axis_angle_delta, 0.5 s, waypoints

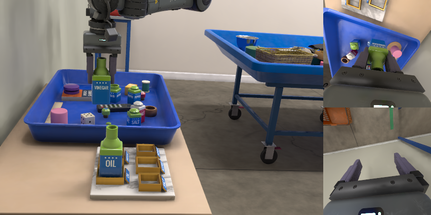R 350 -469 167, 0 0 -100, 0 100 0, 94. L 271 416 177, 0 0 -100, 99 12 0, 47. Base. Camera 220 1375 441, -12 -94 -33, -99 10 8

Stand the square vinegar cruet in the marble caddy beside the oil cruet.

right position: 0.1 0.0 0.0
left position: -2.8 11.4 -1.6; rotation: 0.00 0.01 -1.00 5.2; gripper: 3.7
base: 0.0 0.0 0.0
